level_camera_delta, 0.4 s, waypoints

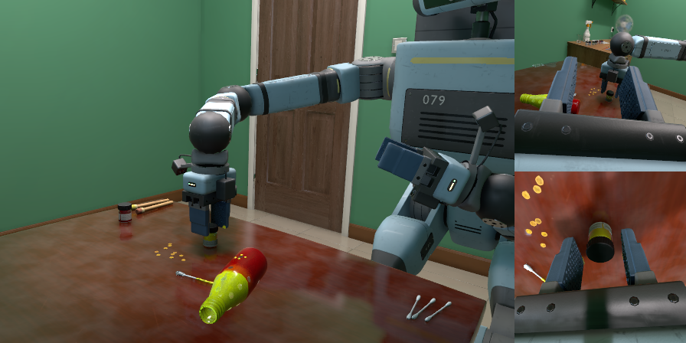R -82 283 789, 0 100 0, 58 0 82, 44. L 199 115 644, -92 -34 18, 19 0 98, 49. Camera 326, 1 22 98, 100 -3 0

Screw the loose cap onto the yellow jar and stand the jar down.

R500494500500500500504 L500500500500500500500
